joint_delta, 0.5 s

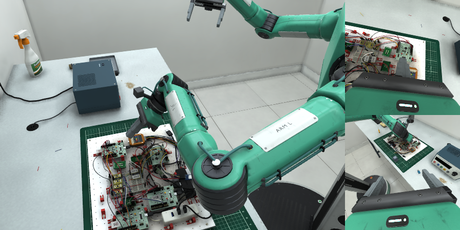R joints 69 29 -38 92 105 -91 136, 605 -73 313, -10 78 -62, 97 21 10, 110. L joints 66 58 -75 110 32 -93 -85, 640 409 81, 49 49 -72, 71 -70 0, 0. Torso joints 627. Camera 211 916 662, 37 -70 -61, -88 -47 0

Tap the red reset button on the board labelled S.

L484496494433486568476501
